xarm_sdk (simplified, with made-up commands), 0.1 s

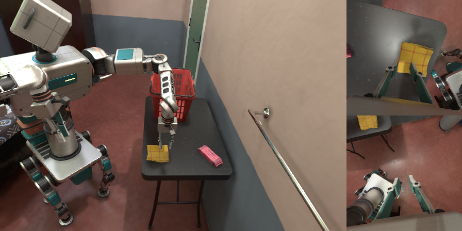R 425 -120 269, 18 10 -98, 69 -72 6, 30. L 630 312 66, -1 1 -100, -71 -71 0, 38. Camera 1175 -363 896, -49 65 -58, 75 65 9
right.set_servo_cartesian([424.8, -120.2, 268.8, 176.7, -11.5, 44.7])
right.set_gripper_position(178)
left.set_servo_cartesian([630.1, 312.4, 65.6, 179.9, 0.7, -45.1])
left.set_gripper_position(224)

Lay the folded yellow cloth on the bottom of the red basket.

right.set_servo_cartesian([424.6, -120.1, 268.8, 176.7, -11.6, 44.7])
left.set_servo_cartesian([631.5, 311.6, 31.3, 180.0, 0.3, -44.5])
